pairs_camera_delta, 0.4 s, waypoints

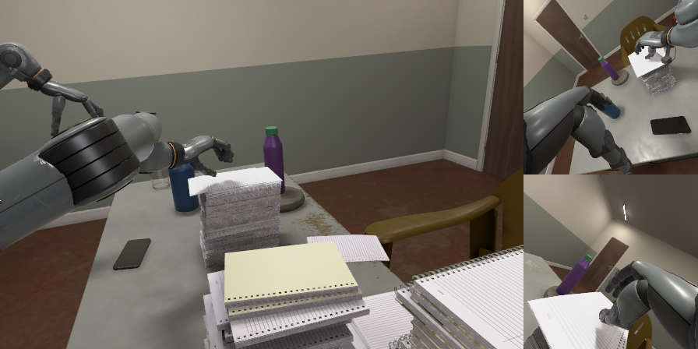R -121 -26 967, 51 54 67, 50 -82 27, 32, tips 16 23 124, 26 71 125, 6 71 124, -15 71 121. L -506 -128 992, 8 94 32, -86 23 -45, 96, tips 17 13 122, 29 -106 123, 6 -107 125, -18 -107 121. Camera 1300, -8 -94 -33

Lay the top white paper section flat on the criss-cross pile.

R: position x=-83 y=+30 z=-10 rotation rx=+0.9 ry=-6.2 rz=-3.6 grip=-1 thumb thumb_x=+0 thumb_y=+0 thumb_z=+0 index index_x=+0 index_y=+0 index_z=+0 middle middle_x=+0 middle_y=+0 middle_z=+1 ring ring_x=+0 ring_y=+0 ring_z=+0 | L: position x=+0 y=+0 z=+0
